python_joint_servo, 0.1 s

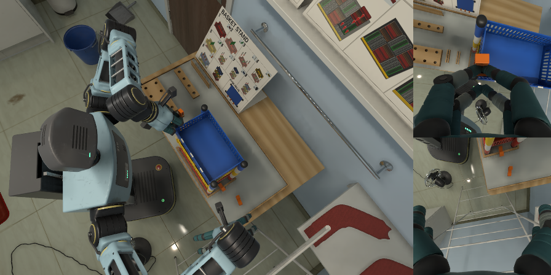R joints 142 51 -110 82 -61 116 -157, 437 -311 337, 0 0 -100, 98 17 0, 112, tips 19 -86 119, 19 86 119, -19 87 118, -19 -86 119. L joints 146 23 -84 98 -59 108 21, 343 50 396, 42 8 -90, 50 -85 16, 0, tips 18 7 130, 19 -8 130, -19 -5 130, -19 5 130. Torso joints 640. Base. Camera 365 -226 1066, 10 29 -95, 98 -19 4
right.servo_j([2.478, 0.893, -1.911, 1.438, -1.057, 2.021, -2.749])
right.gripper.move(0.112)
right.move_thumb(0.019, -0.086, 0.119)
right.move_index(0.019, 0.086, 0.119)
right.move_middle(-0.019, 0.087, 0.118)
right.move_ring(-0.019, -0.086, 0.119)
left.servo_j([2.551, 0.399, -1.466, 1.702, -1.037, 1.878, 0.366])
left.gripper.move(0.000)
left.move_thumb(0.018, 0.007, 0.130)
left.move_index(0.019, -0.008, 0.130)
left.move_middle(-0.019, -0.005, 0.130)
left.move_ring(-0.019, 0.005, 0.130)
torso.move(0.640)
base.move(0.000, 0.000, 0.000)

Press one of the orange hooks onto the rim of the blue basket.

right.servo_j([2.479, 0.894, -1.911, 1.439, -1.056, 2.021, -2.748])
right.move_index(0.019, 0.087, 0.118)
right.move_middle(-0.019, 0.088, 0.118)
right.move_ring(-0.019, -0.087, 0.118)
left.servo_j([2.544, 0.224, -1.473, 1.718, -1.060, 1.849, 0.382])
left.move_thumb(0.018, -0.014, 0.118)
left.move_index(0.019, 0.024, 0.108)
left.move_middle(-0.019, 0.026, 0.107)
left.move_ring(-0.019, -0.026, 0.107)
